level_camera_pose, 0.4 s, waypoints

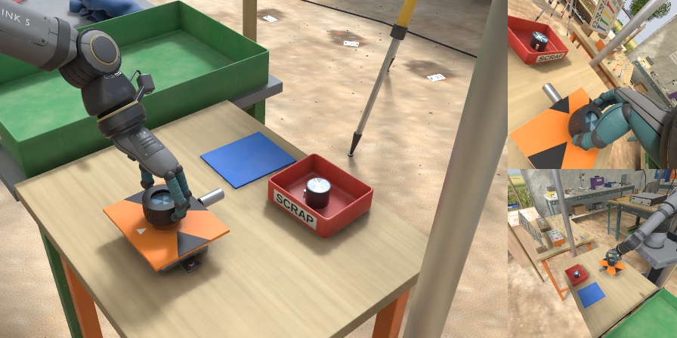R -121 539 617, 1 100 1, 74 0 -67, 49, tips 14 8 105, 18 69 106, 3 70 105. Base. Camera 616, 0 61 79, 100 -1 0
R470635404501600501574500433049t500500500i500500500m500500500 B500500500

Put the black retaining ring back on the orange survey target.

R470635404500600500479500402034t501526496i499485498m500492499
